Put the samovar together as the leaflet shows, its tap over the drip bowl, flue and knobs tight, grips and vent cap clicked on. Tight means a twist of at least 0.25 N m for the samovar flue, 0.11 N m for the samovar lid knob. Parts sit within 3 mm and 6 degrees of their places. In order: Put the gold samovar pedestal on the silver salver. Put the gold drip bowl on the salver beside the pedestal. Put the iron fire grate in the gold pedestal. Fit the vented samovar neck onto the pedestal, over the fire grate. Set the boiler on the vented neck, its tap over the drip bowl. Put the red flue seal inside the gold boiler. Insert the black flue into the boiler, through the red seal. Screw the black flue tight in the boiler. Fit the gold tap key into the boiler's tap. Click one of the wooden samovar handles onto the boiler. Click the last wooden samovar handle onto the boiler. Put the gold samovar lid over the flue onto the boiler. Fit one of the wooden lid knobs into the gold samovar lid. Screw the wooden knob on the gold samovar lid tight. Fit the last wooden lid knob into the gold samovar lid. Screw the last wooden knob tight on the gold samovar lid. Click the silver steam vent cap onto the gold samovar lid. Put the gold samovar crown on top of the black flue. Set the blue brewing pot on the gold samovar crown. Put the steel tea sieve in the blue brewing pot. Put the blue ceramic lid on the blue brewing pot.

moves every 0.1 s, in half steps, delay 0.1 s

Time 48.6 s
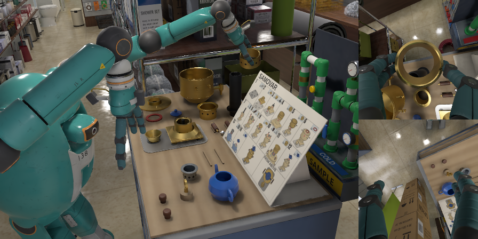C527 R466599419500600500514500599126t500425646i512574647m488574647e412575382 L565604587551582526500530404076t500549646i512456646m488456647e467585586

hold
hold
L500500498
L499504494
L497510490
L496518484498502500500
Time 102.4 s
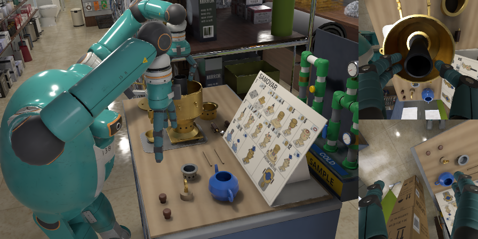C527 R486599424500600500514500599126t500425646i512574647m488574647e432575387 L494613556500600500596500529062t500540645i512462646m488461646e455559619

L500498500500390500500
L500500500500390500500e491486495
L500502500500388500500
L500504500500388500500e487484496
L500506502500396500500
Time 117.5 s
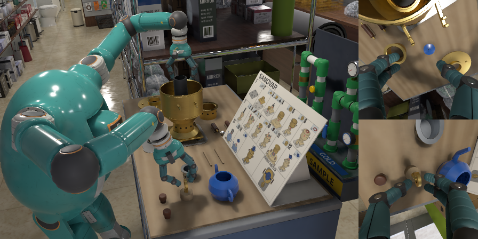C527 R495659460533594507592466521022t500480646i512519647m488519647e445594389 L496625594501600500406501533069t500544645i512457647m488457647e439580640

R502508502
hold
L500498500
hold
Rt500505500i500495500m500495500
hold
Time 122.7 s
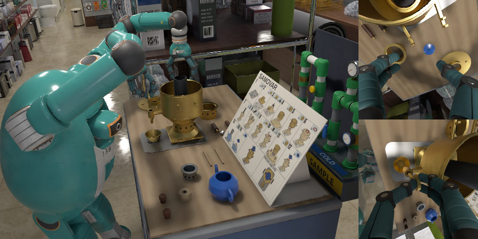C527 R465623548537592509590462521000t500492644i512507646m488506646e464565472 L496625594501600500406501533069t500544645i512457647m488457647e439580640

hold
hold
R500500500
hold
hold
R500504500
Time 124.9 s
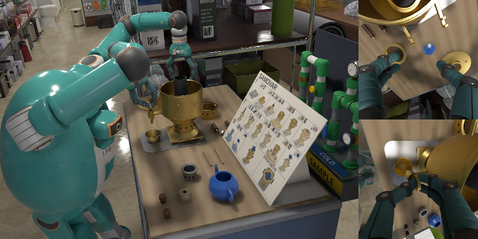C527 R465633548537592509590462521000t500491645i512507646m488507646e466570473 L496625594501600500406501533069t500544645i512457647m488457647e439580640

Rt500497500i500503500m500503500
Rt500497500i500504500m500504500
Rt500493500i500508500m500508500
Rt500494500
Rm500506500
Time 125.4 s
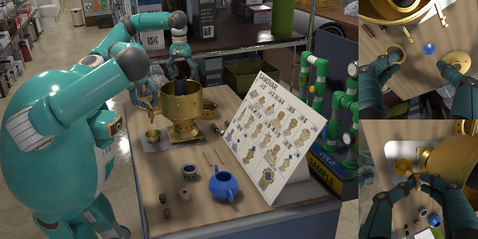C527 R465633548537592509590462521013t500484645i512514646m488514646e466570473 L496625594501600500406501533069t500544645i512457647m488457647e439580640

Rt500498501i500503501m500503501
hold
R496490499
R490472497e490478497
R485460496
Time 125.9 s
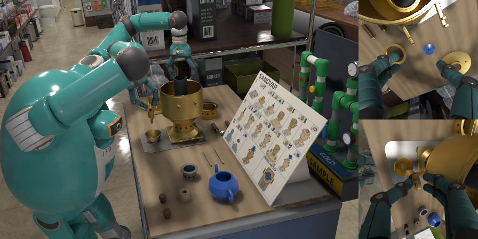C527 R464631548537592509590462521018t500482646i512517647m488517647e465568472 L496625594501600500406501533069t500544645i512457647m488457647e439580640

R483458494
R487468496
hold
R498498500
hold
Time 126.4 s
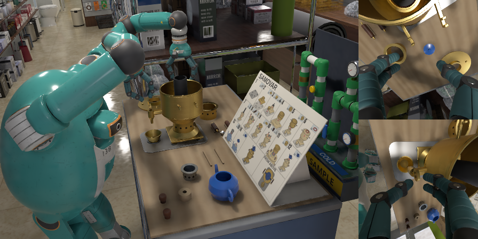C527 R461624547537592509590462521018t500482646i512517647m488517647e463564472 L496625594501600500406501533069t500544645i512457647m488457647e439580640

R500500500
R513504476498502502500 L523512505500494498500t500491500i500508500m500508500
R535510434497502506500 L566534513499482496500t500487500i500512500m500512500
R551514404497500510500 L599550512499474494500t500488500i500512500m500512500
R558516393497500510500 L606556505499472492500i500507500e557512476
R554514393497500510500 L598558492499472490500t500495499i500504499m500504499e559514472
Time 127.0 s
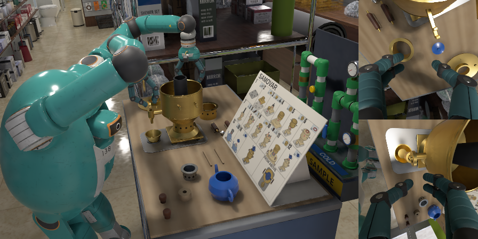C527 R469627532532594508592467521018t500482646i512517647m488517647e468569452 L511633596504600500402504519047t500532645i512468647m488468647e449582636

R548514396497500510500 L591558475498472488500t500498500i500503500m500503500e566518465
R544516395497500510500 L580562452500472488500t500496500i500504500m500504500e569520458
R539516391495500509500 L569560432501472490500t500489497i500509498m500509498
R531516389495500509500 L555556418501472490500t500499500i500501500m500502500
R520516386497500510500e461520396 L540554410501472490500t500492499i500507499m500507499
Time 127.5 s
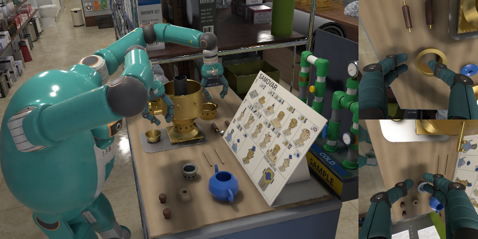C527 R481631502524597505594476522018t500482646i512517647m488517647e466577422 L534649584512599501401512493030t500523644i512476645m488476645e467588624

R514516385497500510500 L529556419501478492500t500505502i500498501m500498501
R514516385497500510500 L522558440501484494500
R510516385495500511500 L515546466501490494500
R504516386495500509500 L508522485499496496500
R494516386495500509500
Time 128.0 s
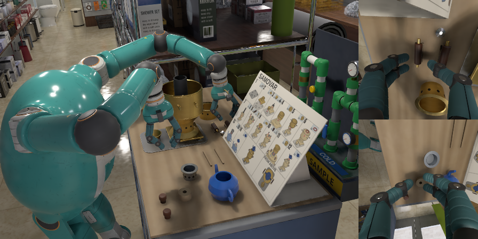C527 R484636470514599503596486523018t500482646i512517647m488517647e450583396 L540663568517598505404518477035t500527645i512475646m488475646e476593615

R482516385495500511500
R476516386497500510500e413504440
R476516386497500510500e410500446
R474516387495500511500e413502456
R474518387495502511500e416500465
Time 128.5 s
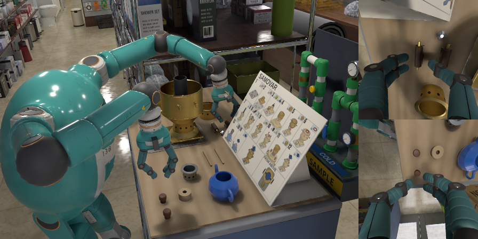C527 R478640438504600501597496523018t500482646i512517647m488517647e426585380 L540663568517598504404518477036t500527645i512474646m488474646e476594615

R482510414497502506500e434498477
R490506459
hold
hold
hold
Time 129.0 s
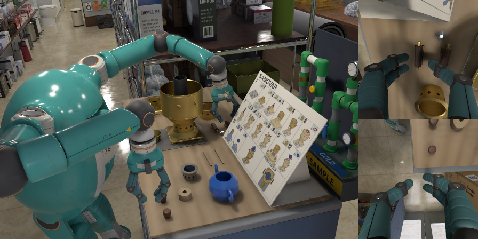C527 R474642424500600499597500523018t500482646i512517647m488517647e417585377 L540663568517598504404518477036t500527645i512474646m488474646e476593615

R500500500
hold
L500498500
hold
hold
hold
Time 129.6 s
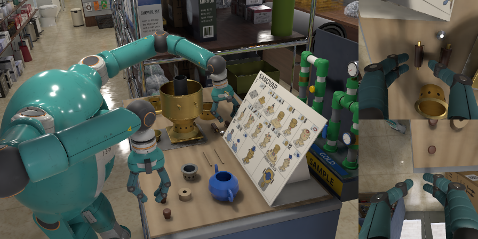C527 R474642424500600499597500523018t500482646i512517647m488517647e417585377 L540662568517598504404518477036t500527645i512474646m488474646e476593615

L500514500t500495500i500504500m500504500
L502530502500502502500
L504536501t500495500i500504500m500504500
L506532501t500495500i500504500m500504500
L504520501t500495500i500504500m500504500
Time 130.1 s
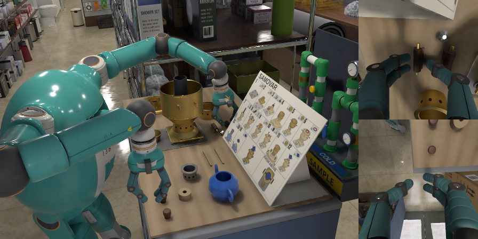C527 R474642424500600499597500523018t500482646i512517647m488517647e417585377 L541669568516599504404517478026t500521645i512479646m488479646e477596614

Lt500495500i500504500m500504500
Lt500495500i500504500m500504500
Lt500495500i500504500m500504500
Lt500495500i500504500m500504500
Lt500499500i500499500m500499500
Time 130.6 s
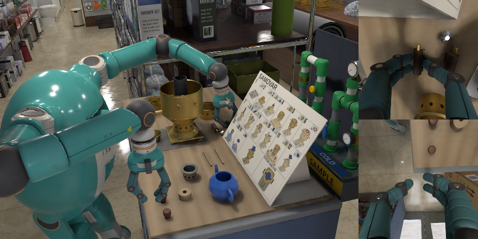C527 R474642424500600499597500523018t500482646i512517647m488517647e417585377 L541670568517599504404517478015t500515646i512484647m488484647e477597614

Lt500492497i500505498m500505498
Lt500485492i500512495m500512495
Lt500479489i500516493m500516493
Lt500481490i500516494m500516494
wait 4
L500502500
hold
hold
L495474491502494498500
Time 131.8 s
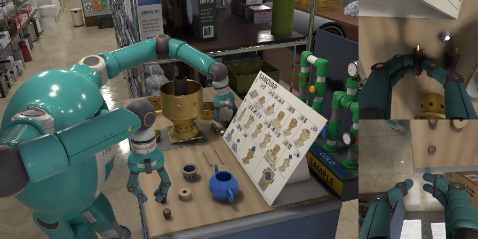C527 R474642424500600499597500523018t500482646i512517647m488517647e417585377 L541670568517599504404517478012t500513645i512484646m488484646e477597614

L487446480505486495500
L483422462509472491500
L477416449512460488500
L475410437516452486500e522446440
L474408433518446483500e526444424
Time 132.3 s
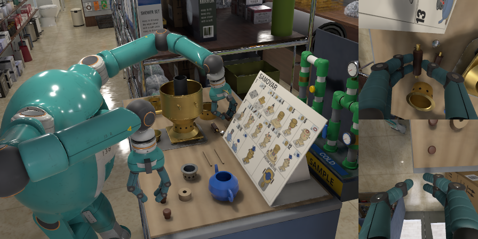C527 R474642424500600499597500523018t500482646i512517647m488517647e417585377 L537653559522596516414527457012t500513645i512484646m488484646e480586607

L474406431518444483500e524446412
L474406433518444483500
L474406433518446483500e509436390
L474410431518446483500e491416376
L472414429520444483500e477418364
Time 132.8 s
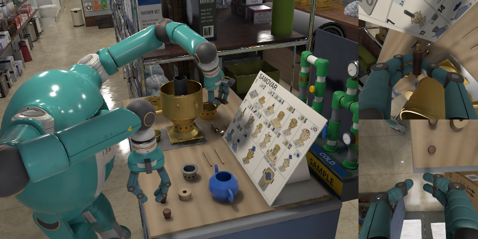C527 R474642424500600499597501523018t500482646i512517647m488517647e417585377 L529627541521588543450548427012t500513645i512484646m488484646e482568579

L464426430520444485500e469436363
L451454438521446489500e464456372
L437486452521446493500e462474390
L426516476522448497500e468486418
L421540499522450499500e487502453
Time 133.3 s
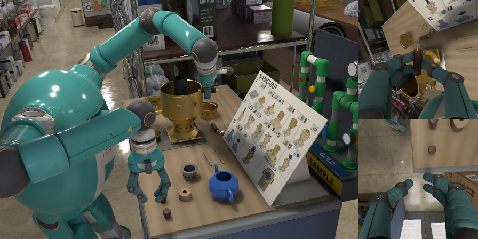C527 R474642424500600499597500523018t500482646i512517647m488517647e417585377 L515614526501575566497566425012t500513645i512484646m488484646e473557547

L433552511518460501500e504514483
L453548513510472503500
L477528507504484501500
hold
hold
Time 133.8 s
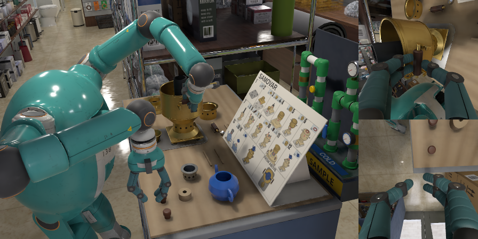C527 R474642424500600499597500523018t500482646i512517647m488517647e417585377 L502624528482567572516574435012t500513645i512484646m488484646e474560545

L500500500
L500502500
L502508500
L502512498498498502500
L502514498
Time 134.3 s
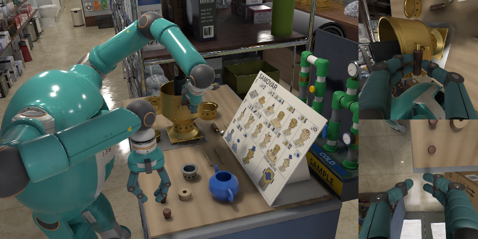C527 R474642424500600499597500523018t500482646i512517647m488517647e417585377 L502626528481567571516574435012t500513645i512484646m488484646e475561545

L502512500
L500512500
L500512500
L502510500
L502510500
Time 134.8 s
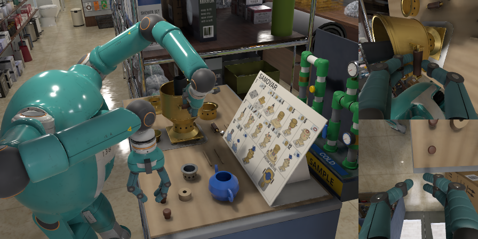C527 R474642424500600499597500523018t500482646i512517647m488517647e417585377 L502628528480567571516574435012t500513644i512484646m488484646e476563545

hold
L502508500t500483492i500517493m500517493
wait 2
L504500499
L504494499
hold
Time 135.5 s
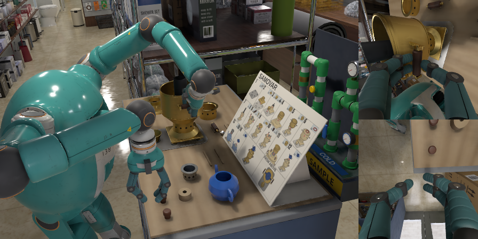C527 R474642424500600499597501523018t500482646i512517647m488517647e417585377 L502628528480567572516574435012t500513644i512484646m488484646e476563545

hold
L504496499
hold
Lt500486494i500512495m500512495
L504500499t500495498i500504499m500504499
L504502499t500501500i500499500m500499500
Lt500502500i500498500m500498500
Lt500503500i500497500m500497500
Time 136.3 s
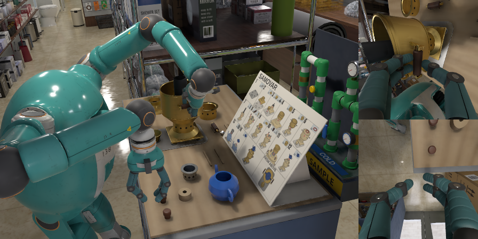C527 R474642424500600499597500523018t500482646i512517647m488517647e417585377 L502628528480567571516574435017t500515645i512482646m488482646e476563545

L502502500t500504500i500496500m500496500
L500500498t500507500i500494500m500494500
L502488486t500507500i500496500m500496500
L506474473i500498500m500498500
L510470468
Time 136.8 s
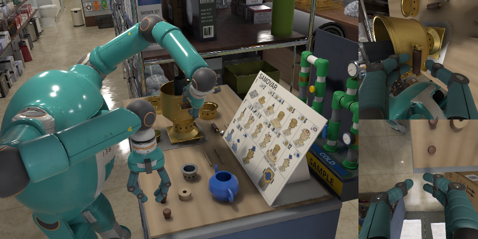C527 R474642424500600499597500523018t500482646i512517647m488517647e417585377 L503626525480567571516574434029t500523645i512477646m488477647e475563542

L510472470e480498460
L505482481
hold
hold
hold
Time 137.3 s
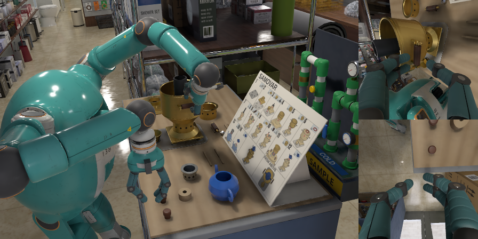C527 R474642424500600499597500523018t500482646i512517647m488517647e417585377 L504622521480567571516574434030t500524645i512477646m488477647e473563537

hold
hold
L521500517486524504500t500503500i500497500m500497500
L543498536471546508500
L553496545463552509500
L553500545463554509500
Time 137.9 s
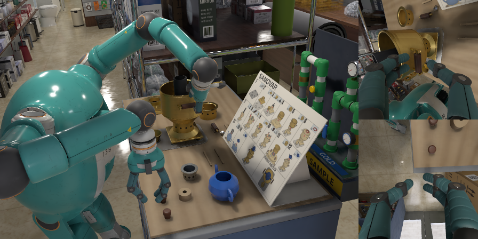C527 R474642424500600499597500523018t500482646i512517647m488517647e417585377 L510622525492576564497564423035t500526645i512474646m488475647e474557550

L553498543463554509500
L553498543463554509500e500486603
L553498545465554509500
L553498547465554509500
L551500547465554513500
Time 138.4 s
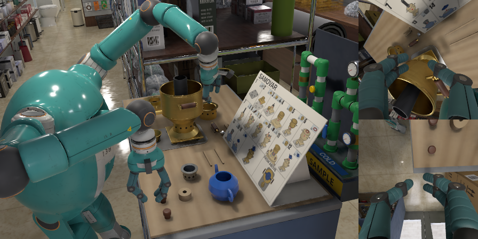C527 R474642424500600499597500523018t500482646i512517647m488517647e417585377 L525622537510594533451534420036t500527645i512474646m488474647e474555578

L549500548466554515500
L543504548470552518500
L534510552475550522500
L519532550481546521500
L503558548486538518500
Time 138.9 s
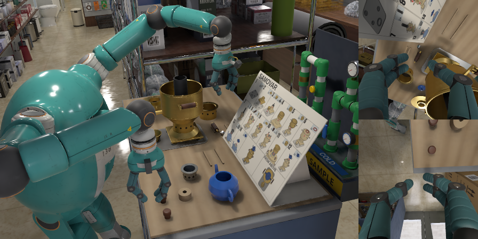C527 R474642424500600499597500523018t500482646i512517647m488517647e417585377 L537623549502600502415503448036t500527645i512474646m488474647e477567595

L488584546492530517500e505540536
L478600545494524515500e503540536
L474608542496520513500e501544538
L473604538495518511500e501544534
L476600530497516508500e503544524
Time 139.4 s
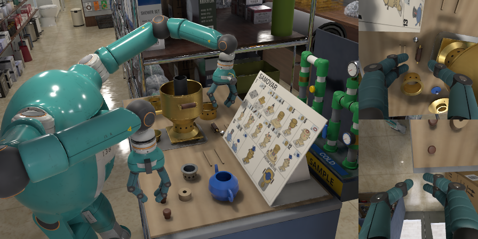C527 R474642424500600499597501523018t500482646i512517647m488517647e417585377 L531652563486599496405485473036t500527645i512474646m488474647e479579605

L482580519497510505500e502534516
L489548510498504502500
L496520503500502502500
hold
hold
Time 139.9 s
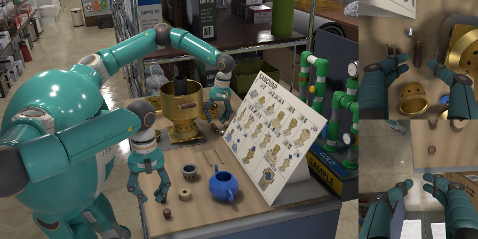C527 R474642424500600499597500523018t500482646i512517647m488517647e417585377 L529663565483598496404483478036t500527645i512474646m488474647e479584606

L496514499t500497500i500504500m500504500
L494528499500498500500t500496500m500505500
L494534499t500496500i500505500m500505500
L494530499t500496500i500504500m500505500
L496518501t500496500i500504500m500505500
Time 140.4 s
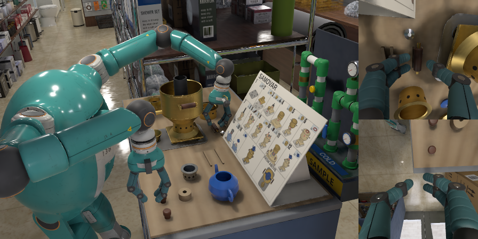C527 R474642424500600499597500523018t500482646i512517647m488517647e417585377 L528669565483598496404483478028t500523645i512478646m488479647e480586607

L498506500t500496500i500504500m500505500
L500500500t500496500i500504500m500505500
Lt500496500i500504500m500505500
Lt500496500i500504500m500499500
Lt500496500i500504500
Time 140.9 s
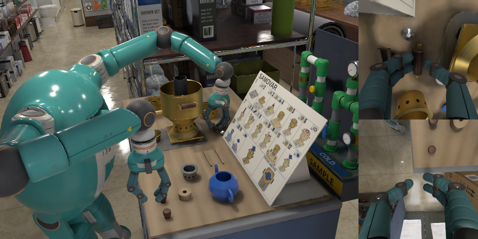C527 R474642424500600499597500523018t500482646i512517647m488517647e417585377 L528670565483599496404483478016t500517645i512484647m488484647e480587607

Lt500501500i500501500m500502499
Lt500493497i500506497m500509497
Lt500485493i500512495m500515495
Lt500480490i500516493m500517493
Lm500516494
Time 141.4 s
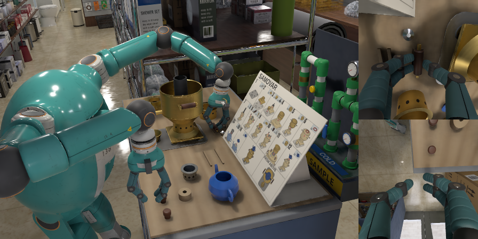C527 R474642424500600499597500523018t500482646i512517647m488517647e417585377 L528670565483599496404483478012t500515644i512486646m488486646e480587607

hold
L498498502t500482492
L497478508498494502500
L497456521497486506500
L489444538493472509500
L479442553492460515500
